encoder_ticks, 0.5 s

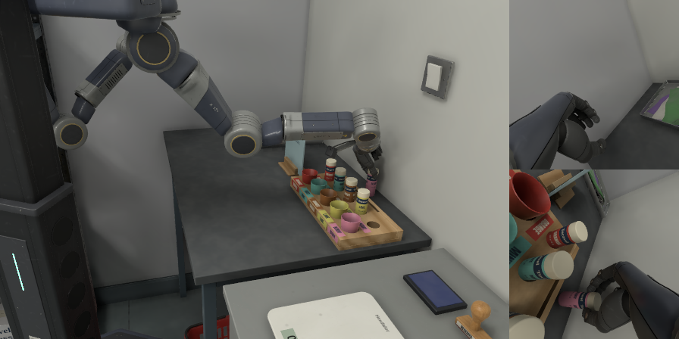R joints 57 46 22 48 26 -71 -111, 421 -710 936, 18 -47 -87, 93 36 0, 24, tips 15 26 124, 24 65 125, 6 65 125, -10 40 63, -21 39 57. L joints -37 30 5 98 -23 -69 31, 567 -43 1111, 41 -21 -89, -91 -3 -41, 28, tips 15 -25 125, 21 -68 126, 4 -68 125, -12 -69 121, -27 -71 109. Torso joints 694. Base. Camera -696 -636 1451, 87 22 -44, 26 -97 3
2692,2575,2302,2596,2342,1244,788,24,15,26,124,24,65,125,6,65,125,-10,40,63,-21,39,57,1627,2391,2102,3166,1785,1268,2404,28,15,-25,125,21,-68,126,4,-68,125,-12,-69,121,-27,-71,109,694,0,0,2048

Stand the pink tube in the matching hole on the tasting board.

2681,2588,2317,2637,2320,1200,811,9,15,35,122,23,61,124,6,61,124,-10,41,58,-21,40,52,1627,2389,2103,3166,1785,1270,2405,28,15,-25,124,21,-69,126,4,-68,125,-12,-69,121,-27,-71,109,695,0,0,2048
